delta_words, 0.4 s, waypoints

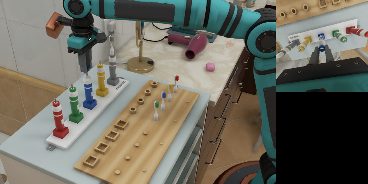R -168 565 942, 0 100 0, -45 0 -89, 20. Camera 735, 1 58 82, 100 -1 0

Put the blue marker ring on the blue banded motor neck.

R right 1 away 1 close 20
